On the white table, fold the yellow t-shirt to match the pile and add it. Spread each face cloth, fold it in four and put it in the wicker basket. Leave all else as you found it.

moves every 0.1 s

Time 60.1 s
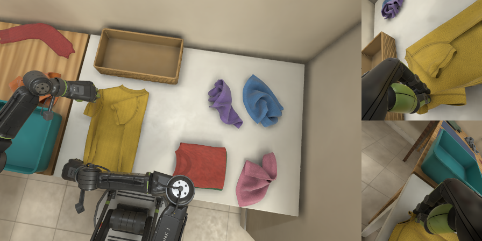C580 R391713236489599502402489515000t513543624i522551626m503551626r487547622l472549610e495668225 L404699312487598511401487497000t516460625i521449626m505451625r487453622l473451609e344657248

R509499498501500505500 L524490494505508507500e518488505
R509499498501500505500 L524494493505508506500
R509500497500500505500 L524497493505508506500
R508499497500500505500 L524502493506509507500
R508499498501500505500 L523507494507510507500
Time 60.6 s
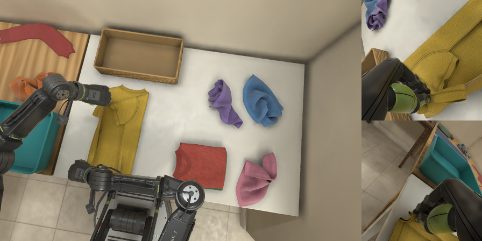C580 R395713236480598503403480515000t513544624i522551626m503552626r487547622l472549610e503671220 L417699310477594524404474511000t516460625i521449626m505451625r487453622l473451609e353653250

R508500498501500504500 L523511494507510507500
R508500497501500504500 L522513493507509507500
R508501497501500504500 L521513493506509506500
R507502498500500504500 L520514494505508506500
R507505498500500504500 L518515495505507505500
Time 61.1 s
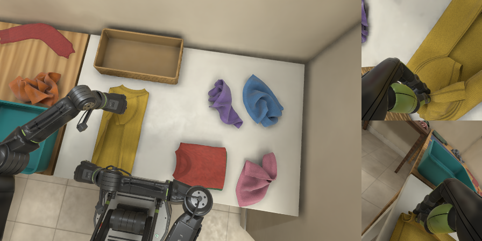C580 R399714235473596504405472515000t513544623i522551626m503552626r487547622l472549610e509673216 L428706308471588538411460522000t516459625i521448626m505451625r487453622l473451609e363655250

R507506498501500504500 L517516495504507504500
R507506497501500503500 L514515495503506503500
R506506497500500503500 L512514496503505503500
R504505498 L509513496503503502500
R503505499500500502500 L508511497502503502500
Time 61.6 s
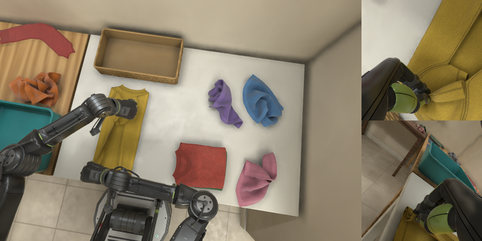C580 R402717234467594505407467515000t513544623i522551626m503552626r487547622l472549610e514676211 L435714307470584546415454527000t516459625i521448626m505451625r487453622l473451609e370658249

R502504499 L505508498
R501502499 L503505498
R500500499 L501502499501501500500
R500500499 L500500499
L500499499500500500500
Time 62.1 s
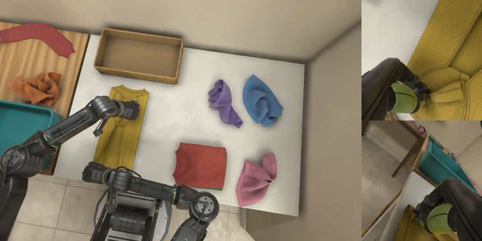C580 R403718234467594505407466515000t513544623i522551626m503552626r487547622l472549610e515676210 L436716306470583547416453529000t516459625i521448626m505451625r487453622l473451609e372660249

L499499499
hold
hold
R498500499
L498499499
hold
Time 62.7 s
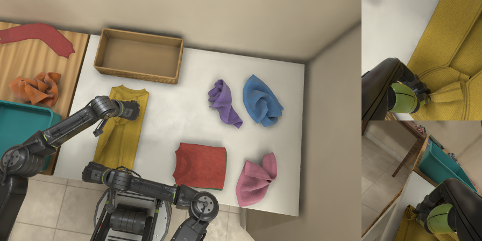C580 R403719234467594505407466515000t513544623i522551626m503552626r487547622l472549610e514677210 L436716306470583547416453529000t516459625i521448626m505451625r487453622l473451609e372660249

hold
hold
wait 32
R502499499 L501499499
R505499499 L503499498
R507499498501500501500 L505498498
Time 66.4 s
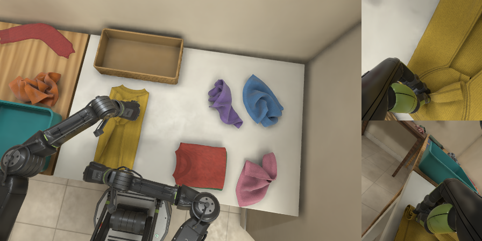C580 R404718234466594505407466514000t513544623i522551626m503552627r487547622l472549610e515676210 L437717306470583547416453529000t516459625i521448626m505451625r487453622l473451609e373660249

R507499498 L505498498e507495500
R507499498 L505498498
R505499498 L504498499
R503499499
hold
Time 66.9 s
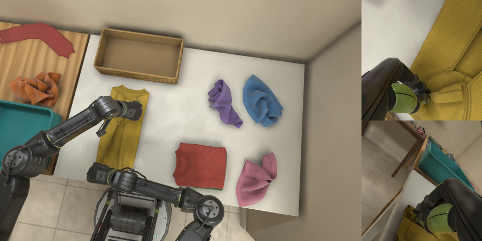C580 R407718234466594505407465514000t513544623i522551626m503552627r487547622l472549610e518675207 L439716306469583547416453529000t516459625i521448626m505451625r487453622l473451609e375658249

hold
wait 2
R501499498t508540474i496474486m502486492r500503501l500502500 L501499498t506456472i497526486m500510493r500497500l499497500
R502499498t505516491i498493496m501500497r499513501l497510501 L502499498t502479489i499505497m499496498r500491500l498490501
R502498499t502486501i499515500m501513498r499522501l498519501 L503499498t500510498i500485500m499483500r500478501l498479501
R502498499t502474501i499522500m501517499r500523501l499523500 L503498498t499523500i499480500m499479500r500477501l500478500
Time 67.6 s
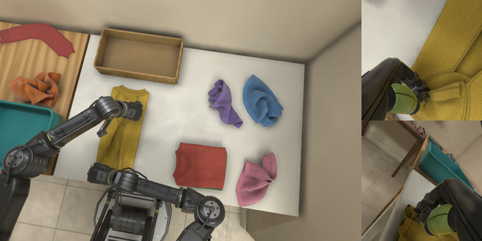C580 R408718234466594505407465514000t512544622i521555626m503557625r487559623l470559611e519675207 L440716306469583547416453528000t515457622i521443626m504444624r487443622l471441610e376658248

R503498499t504471502i500523499m502519499r501513499l502516499 L503498498t500528501i499479498m500481500r501486499l501486499
R503499498t501483500i500513499m501512500r501507499 L503498498t499517501i500489499m500489500r501492499l501491499
R503499498t501491500i500503499l502504499 L503499498t500505501r500496499l501495499
R503499498t500494500i500499500 L503499498m500499501
R502499499m500500501 L503499498i500501500
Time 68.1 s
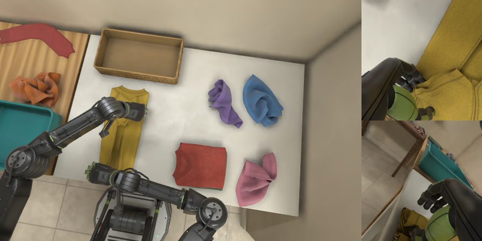C580 R410718233466594505407465514042t515518624i521575625m504575625r488574622l472577609e521674206 L442716305469583547416453529042t515482625i521425625m504425625r487426622l472423609e378658248

R503499499t500496501 L504498497t500499500
R506499498500500499500 L506497496499499499500
R509498497500500498500t501499501e507492498 L510497496498498499500
R510497497 L512497495498498499500
R510496497499500499500 L512496495498498498500
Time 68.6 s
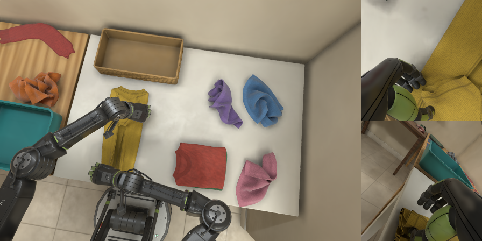C580 R413717233468594505407467514044t515516624i521575625m504575626r488574622l473577609e524671205 L446716304469584544415455528040t515481625i521426625m504425626r487425622l472423609e383658247

R510496498499500499500t500502500 L511495495498498498500
R510494498500500498500t499503500 L510495495498497498500
R513489499500501496500 L504488497496495496500
R516484499499502494500 L497480500494492494500e495489503
R517482500499502493500t500501500 L493476501493491493500e490486505
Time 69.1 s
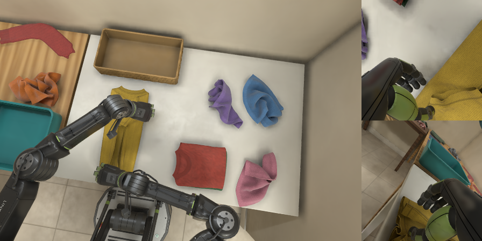C580 R422713232473596505405473516041t515519625i521575625m504575626r488574622l473577609e528666202 L450711302472589536410462523040t515481625i521426625m504425626r487425622l472423609e385655247

R517481501499503493500 L491475501493490493500e487487505
R521477507498505492500 L480474503493489492500
R524472512498506492500 L470472506493488490500
R526470515498506492500 L463473508493487489500
R524472514498506493500 L465475507493488490500
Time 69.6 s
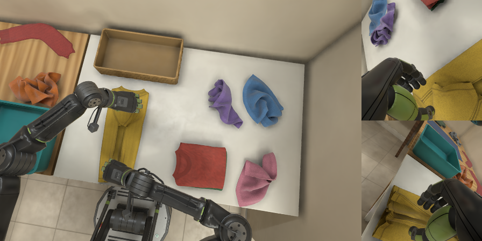C580 R433702236486599504404485524041t515519625i521575625m504575626r488574622l473577609e533655200 L441699304480596521403478510040t515481625i521426625m504425626r487425622l472423609e369651251

R515482509498504495500 L478484503496493494500
R505493503 L493493500
R501499499 L500499499
R500499499 L500499499500500500500
L499499499
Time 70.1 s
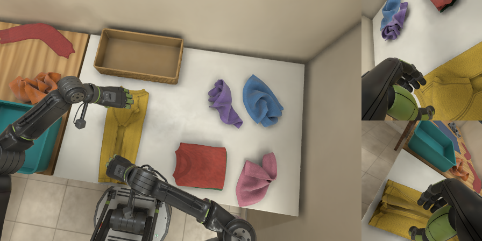C580 R439696240492600502405491529041t515519625i521575625m504575626r488574622l473577609e534652199 L434693305486598514401486502040t515481625i521426625m504425626r487425622l472423609e362651251

hold
hold
hold
hold
hold
R496500499t500488500i500511500m500511500r500512500l500511500 L498499501499498499500t500496499i500501500m500501499r500502500l500502500
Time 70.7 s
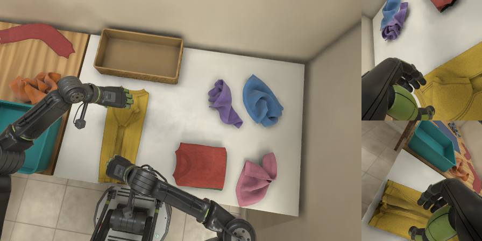C580 R439696240492600502405491529042t515519625i521575625m504575626r488575622l473578609e534652199 L434693305486598514401486502040t515481625i521426625m504425626r487425622l472423609e362651251

R494500498500500499500t500480500i500520500m500520500r500518500l500517498 L496499503499495499500t501488498i500505500m500504499
R493501497500499498500i500517500r500517500 L494500506498493498500t500495499i500501500m500502500
R492501496500498498500r500510499 L493500508497492498500t501488498i500506499m500504500
R490502495500498498500l500502499 L491501509497489497500t499506501i500499500m500500501
R488503495500498498500l500502500 L491501510497487497500m500499500
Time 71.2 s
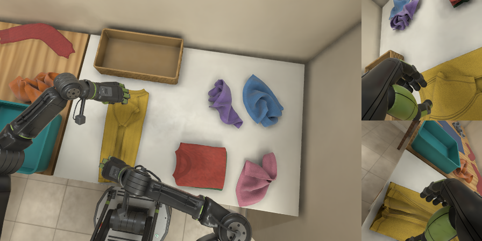C580 R435697238495600502404494526080t515499625i521594625m504595626r487595621l472594607e531652203 L431694309489599507401490486029t515473624i521430625m504429625r487427622l473425609e362652251

R487504495499497498500 L489502512496486497500
R487505495499497498500e490498512 L490503512496486496500
R488506494500498498500 L490504512496485496500
R489505495500498498500 L490504512497485496500
R490506494499498498500 L490504511497485497500
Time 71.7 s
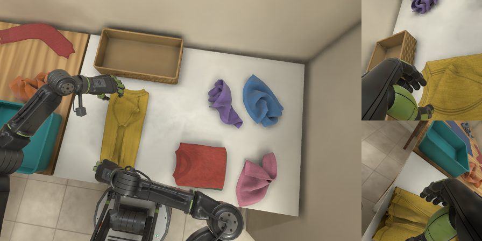C580 R429701236498600500402498522081t515499625i521594625m504595626r487595621l472595607e526652208 L426697316495600498408494461036t515479624i521428625m504428625r487427622l473425609e360653251

R490507495500498498500 L491504510497485497500
R491507495500498499500 L492505509497485496500e495501500
R493507496 L492506510498486496500
R494507495500499500500 L492506509498486496500
R494508495500498500500 L492507509498485497500
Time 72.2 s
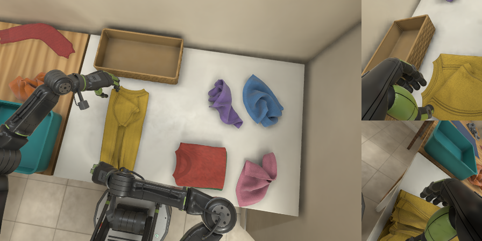C580 R425705233500600500402500519081t515499625i521594625m504595626r487595621l472595607e523654212 L422700321503600492422498437036t515479624i521428625m504427625r487427622l473425609e357655250

R494509496 L493508508498485497500
R495509496500499500500 L494508508498485496500
R495510496 L494509507498485496500
R496511496500499500500 L494510507498486497500
R497511496 L494511506499486497500
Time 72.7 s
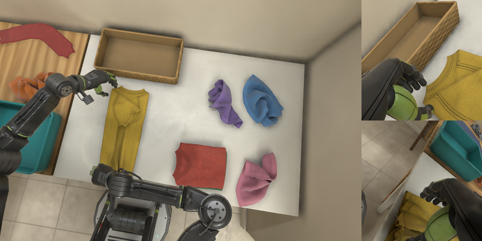C580 R422711232500600500401500517081t515499625i521594625m504595626r487595621l472595607e521658213 L419706326512599490442499419036t515479624i521428625m504427625r487427622l473425609e355658250

R497511497500499500500 L495511506499486497500
R498510497501499500500 L495510505499488497500
R498508497501499500500 L497508503499491497500
R499505498 L498506502500493498500
R499504499 L499503501500495499500
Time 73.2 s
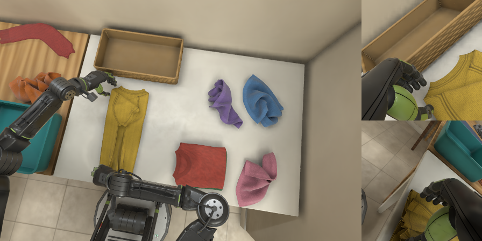C580 R421715231500600500401500516081t515499625i521594625m504595626r487595621l472595607e520661213 L417711329519598491458500409036t515479624i521428625m504427625r487427622l473425609e353661249

R500502498 L499501500500497500500
hold
hold
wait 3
R501499499 L501499498
hold
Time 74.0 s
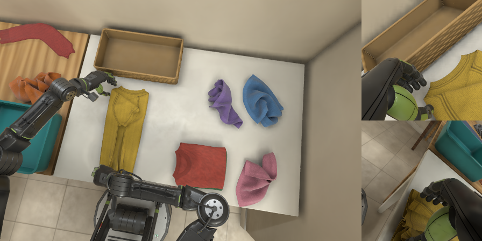C580 R422716231500600500401500516081t515499625i521594625m504595626r487595621l472595607e520661213 L417711329519598491460500409036t515479624i521428625m504427625r487427622l473425609e353661249

hold
hold
R500501499
R500503499
R499506499 L500498499
R499506500
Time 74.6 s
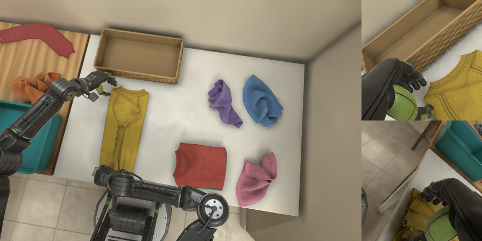C580 R422718231500600500401500516081t515499625i521594625m504595626r487595621l472595607e520662212 L418711329519598491460500409036t515479624i521428625m504427625r487427622l473425609e353661249

R499505500
R500503499
R500502499
R500501499
R500501499
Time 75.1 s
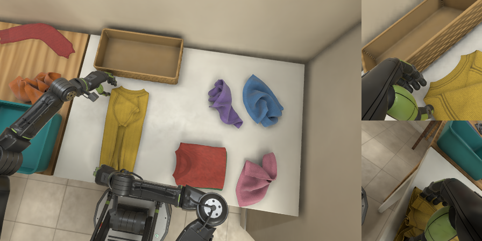C580 R422720231500600500401500516081t515499625i521594625m504595626r487595621l472595607e520663212 L418711329519598491460500409036t515479624i521428625m504427625r487427622l473425609e353661249

R500502499
R500502499
R500502499
hold
R500501499
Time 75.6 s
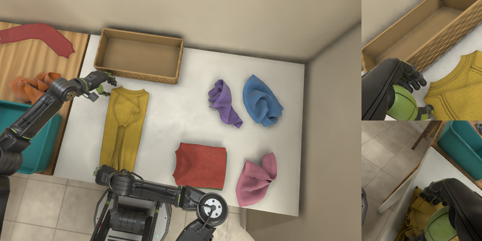C580 R422720231499600500401499516081t515499625i521594625m504595625r487595621l472595607e520664212 L418711329519598491460500409036t515479624i521428625m504427625r487427622l473425609e353661249

Rm499500500
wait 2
Rt500501500
Rt501488498i500513498m500513499r500508500l500509495
R499501499t501486497i500515497m500515499
Rt501486497i500513497m500515499r500507500l500507497
R499501499t500492497i500504499m500509499r500506500l500501500
R499500500t499500500i500498501m500505500r500504500
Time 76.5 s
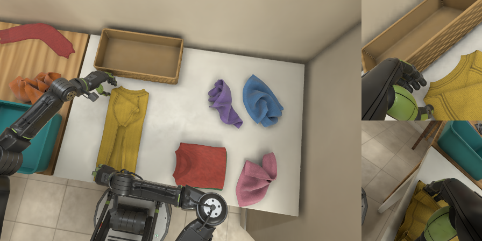C580 R421721231499600500401499516096t516483621i521610622m504611624r487605621l472604602e519664212 L418711329519598491460500409036t515479624i521428625m504427625r487427622l473425609e353661249

R498500500t500504502i500496502m501501501l500501500
R498501499t500505502m501499501
R499501499m500498501
R499501499m500497500
R499501499i500499500m500497500
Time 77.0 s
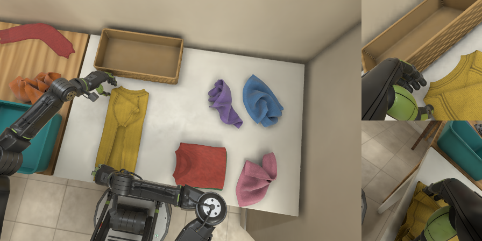C580 R420721231499600501401499516096t515487623i521606624m504611625r487607621l472603603e519664212 L418711329519598491460500409036t515479624i521428625m504427625r487427622l473425609e353661249

R499501499t500501500m500496500
Rm500496501
Rt499501500
Ri500503499m501497501
Rt499501501i501504499m501496501
hold
